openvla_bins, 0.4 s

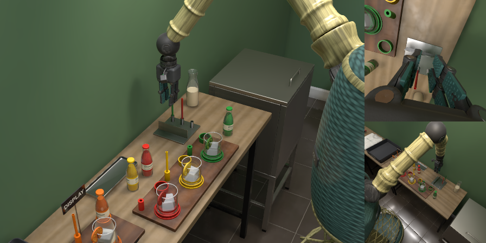R -53 -91 1731, -1 82 57, -87 -29 41, 26. Base. Camera 1946, 0 -82 -57

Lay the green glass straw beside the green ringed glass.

130 94 188 128 128 128 58 128 128 128
